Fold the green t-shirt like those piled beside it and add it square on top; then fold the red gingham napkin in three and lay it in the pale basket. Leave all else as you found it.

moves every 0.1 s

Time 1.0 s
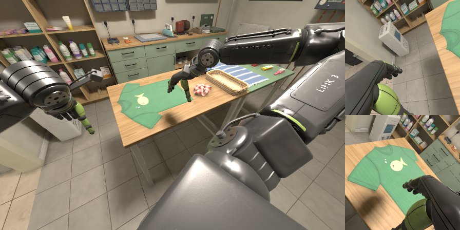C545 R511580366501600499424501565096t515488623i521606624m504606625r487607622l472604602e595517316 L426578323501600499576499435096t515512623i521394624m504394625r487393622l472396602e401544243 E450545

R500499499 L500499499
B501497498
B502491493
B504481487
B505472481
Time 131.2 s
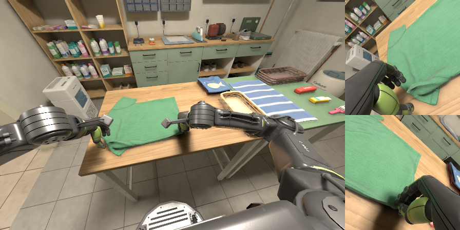C545 R516609337500600500480500598000t515550620i525554626m503555626r488548622l472549609e595580315 L438598317501600494520494402044t514483625i521424626m504423625r487423622l472421610e377565260 E488545

hold
hold
L504500497
L508502494501499500500t501498500i500501500m500501500r500504500l501503500
L511506491501498500500t501490498i500505499m500503499e502501505
L514509489502497500500t500494500i500505500m500505500r500505500
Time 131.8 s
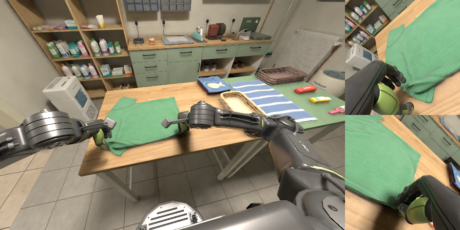C545 R516609337500600500480500598000t515550620i525554626m503555626r488548622l472549609e595580315 L441600315501600494522494403040t515480624i521425625m504424625r487426622l473424610e377566261 E488545

L514510489502497501500t500497500i500504500m500505500l500503500
L512511490502498501500t500497500i500502500m500501500
L509512493t501484496i500508498m500504499
L507514495502499500500t500501500i500501500m500501500
L505516497
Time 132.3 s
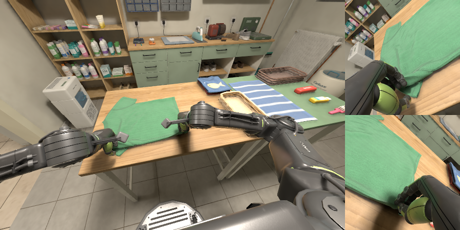C545 R516609337500600500480500598000t515550620i525554626m503555626r488548622l472549609e595580315 L446606311501600498525498403021t516468623i521433624m504430625r487429622l473426610e380571264 E488545

L503516499501500501500
L502513499501500501500
L501508499
L501506499
L500504499
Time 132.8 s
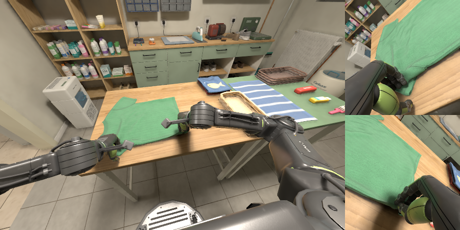C545 R516609337500600500480500598000t515550620i525554626m503555626r488548622l472549609e595580315 L447613311500600500526500403031t515477624i521430625m504430625r487429622l473426610e381575264 E488545

L500503499
L500503499
L500504499
L500504499
hold
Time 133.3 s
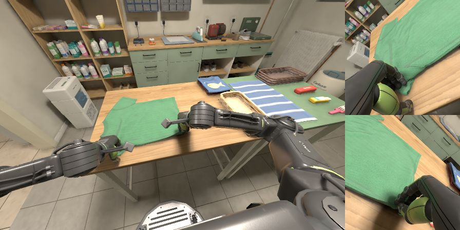C545 R516609337500600500480500598000t515550620i525554626m503555626r488548622l472549609e595580315 L447615311500600500526500403031t515477624i521431625m504430625r487429622l473426610e381576263 E488545

Li500499500
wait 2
Li500499501
Li500498501r500503500l500504500
Lt501493499i500502500m500502500r500506500l500506500
Lt500499500i501500500m500499500r500503500l500503499
Lt501491498i500505499m500502499r500504500l500503499
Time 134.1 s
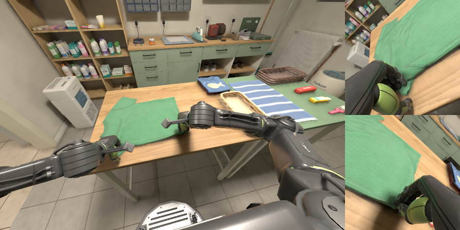C545 R516609337500600500480500598000t515550620i525554626m503555626r488548622l472549609e595580315 L447616311500600500526500403027t515473624i521431625m504431625r487433622l473431609e381576263 E488545

Lt500501500i500499500m500499500r500499500l500499500
Lt500493499i500503500m500502500r500502500l500502500
Lt499503501i500501501m500503501r500499500l500499500
Lt500493499i500503500m500501500r500502500l500502500
Lt500504501i500501500m500501500r500499500l500499500
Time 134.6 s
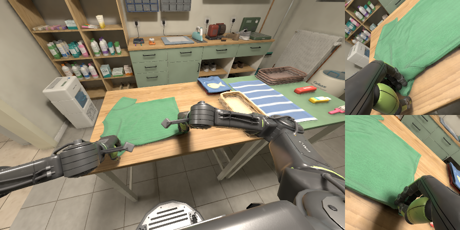C545 R516609337500600500480500598000t515550620i525554626m503555626r488548622l472549609e595580315 L447615311500600500526501403021t515470624i521433625m504433625r487434622l472432609e381576263 E488545

Lt500495499i500503499m500501500r500503500l500504500
Lt500503501i500501500m500503500r500500499l500501500
Lt500494499i500503500m500501500r500503500l500503500
Lt501486496i500507498m500503499
Lt502476491i499513496m500506498r500503500l500502500
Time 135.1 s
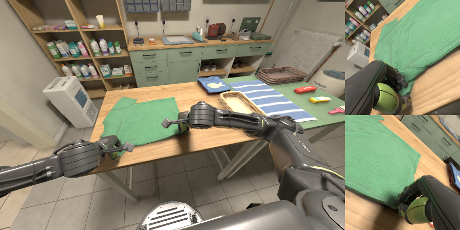C545 R516609337500600500480500598000t515550620i525554626m503555626r488548622l472549609e595580315 L447616311500600500526500403012t516463623i521437624m504435624r487437622l472435609e381576263 E488545

Lt503477490i499514496m500507498l500502500
Lt502482491i500512496m500506498r500502500l500502500
Lt503482491i500513496m500505499r500502500l500502500
Lt503481490i499514495m500505499r500503500l500503500
Lt502480490i499515495m500505499
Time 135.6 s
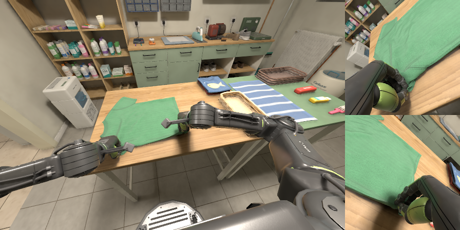C545 R516609337500600500480500598000t515550620i525554626m503555626r488548622l472549609e595580315 L447616311500600500526500403000t516454620i521441624m504441623r487441622l472439609e381576263 E488545

Lt503479489m500506498r500503500l500503500
Li500516494
Lt503478489i499517494m501506498r500502500l500502500
hold
Lt502478488m500506498r500501500
Lt503477488i499518493m500507498r500502500l501502500
hold
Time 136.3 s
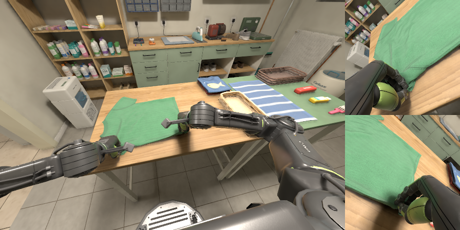C545 R516609337500600500480500598000t515550620i525554626m503555626r488548622l472549609e595580315 L447616311500600500526500403000t517454621i521441625m504443624r487445622l472443609e381576263 E488545

Lt503476487
Li499519493r500501500l500501500
Lm500507497
Lr500501500
Li496518492r500501500l500501500
Lt503487493m501505498r500502500l500502500
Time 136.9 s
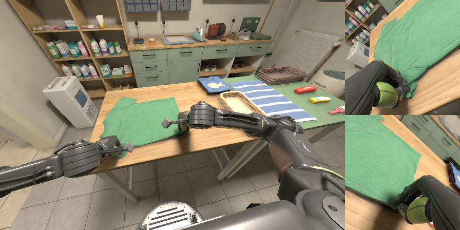C545 R516609337500600500480500598000t515550620i525554626m503555626r488548622l472549609e595580315 L447616311500600500526500403000t515443616i523449623m503446623r487447622l473445609e381576263 E488545

hold
hold
R500498500 L500497500
L499494500499500500500
R500497500499500500500 L499490500498500499500i499513494
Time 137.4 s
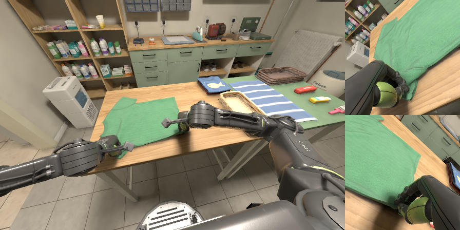C545 R516609337500600500480500598000t515550620i525554626m503555626r488548622l472549609e595580315 L447615311500600499526499403000t514442616i521448623m503445624r487448622l473446609e381576263 E488545

R500496501498500500500 L499487499497500499500t505488493
R500495501498500500500 L499485499497500499500m501506497
R500496501498500499500 L499484499497500499500t500515508i497498502m500502501r500505500l500504500
R500496501498500499500 L498484499497500499500t500514508i497498503l500505500
R500495502498500500500 L498484500497500499500t500512507i498500502m500503501e499487503
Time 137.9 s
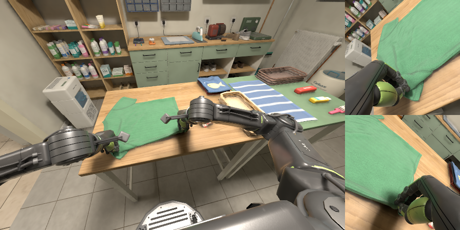C545 R516607338501600496480504598000t515550620i525554626m503555626r488548622l472549609e594579316 L446607311502600493526493404000t514444619i522447625m503446625r487452622l472450609e380571265 E488545

R500495502498500500500 L498484500497500499500t502505502i498504498m501502499r500497500l500498500
R500496502 L498485500498500500500t502499500i498508497m501504498l500496500
R500497501 L499490500t501508502i499502499m501502499
L500496500499500500500t500509502i500502500
Lt500509502i500501501
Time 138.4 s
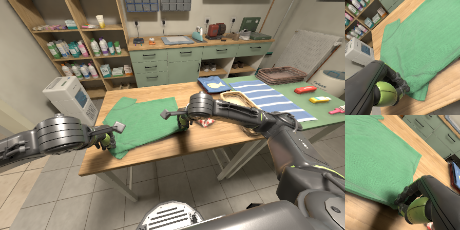C545 R515605339501600494480506598000t515550620i525554626m503555626r488548622l472549609e594578316 L446602311503599489526489404000t514445619i522448626m503447625r487449622l472447609e380567266 E488545

Lt499509502i500501501m500501500
L500499499500501500500t499508502i501500500
L501498499501503500500
L501498499501505500500t498508501i501498500
L502497500501508501500t498511502i501496501m500498500r500498500l500498500
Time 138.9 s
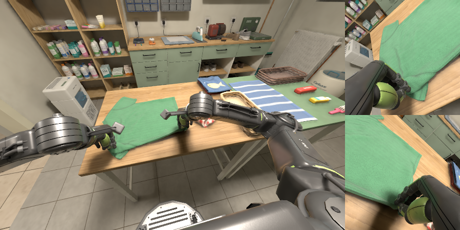C545 R516605339501600494480506598000t515550620i525554626m503555626r488548622l472549609e594578316 L446601311502599490522490403000t514448618i524449626m503449625r487449622l472447609e379567265 E488545

L502497500502511501500t497517503i502491502m499494501r500494500l500494500
L502496500502513500500t497519503i502488503m499492501r500492500
L502497499502514500500t498515502i500490502m500492501r500492500l500493500
L503497499503514500500t500507501i498495501m501495500l500495500
L503497500503514500500t501504501i498498499m501496500r500496500l500495500
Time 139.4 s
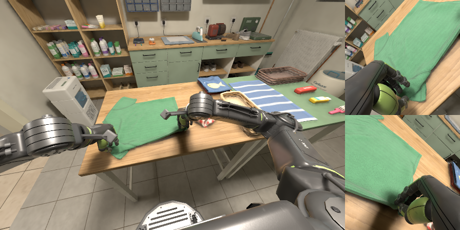C545 R516605339501600494480506598000t515550620i525554626m503555626r488548622l472549609e594578316 L446600311500600493500493400014t512468621i525437628m503441626r487440622l472439609e377566260 E488545

L502497500503514500500t501502502
L502498500503514499500t502503502i499495500m500497500r500497500l500496500
L503499499503513499500t502501501i499499499
L503498499503513499500t501502501i498498499m500496500r500496500l500496500
L503498499503514499500
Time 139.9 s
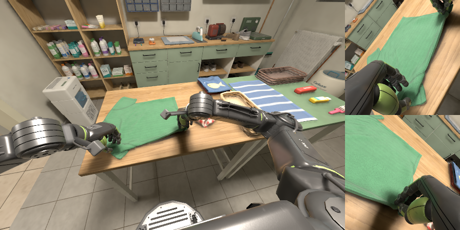C545 R516606339501600494480506598000t515550620i525554626m503555626r488548622l472549609e594578316 L448599312500600499471499404021t514472623i522435627m503436626r487435622l472433609e374566253 E488545

L503499499502514499500t501503501i499497499m500496500r500496500l500496500
L503499500503514499500
L503499500503514499500t501503501i500497499m500497500r500497500l500497500
L503499499503513499500
L503499499503514498500t500504500i500496500m501496500r500496500l500496500
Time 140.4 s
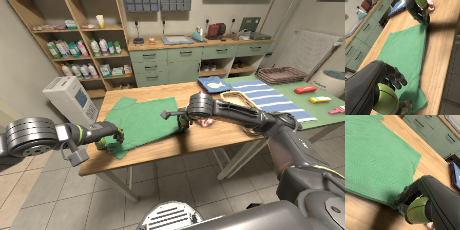C545 R516606339501600494480506598000t515550620i525554626m503555626r488548622l472549609e594578317 L449599312502600504449504414029t515475625i521431625m503431626r487431622l472429609e373566248 E488545

L503500499503515498500
L504500499503516497500t500505500i500495500m500495500r500495500l500495500
L505500499503517497500
L504500499503518497500t500505500i500495500m500495500r500495500l500495500
L504501500503518496500
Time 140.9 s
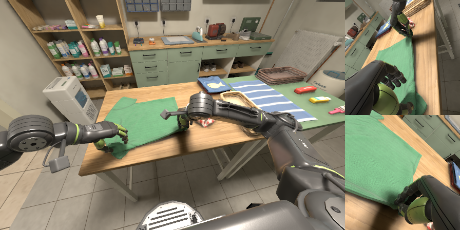C545 R516605339501600494480506598000t515550620i525554626m503555626r488548622l472549609e594578317 L452600312510599508424513437042t514482625i521424625m504424626r487424622l472422609e372566244 E488545

L505502499503518496500t501505500i500495500m500495500r500495500l500495500
L505502499503518496500
L505502499503517496500t500505500i500496500m500496500r500496500l501496500
L504503499502515496500
L504504499502514496500t500504500i500496500m500496500r500496500l500497500e503504507
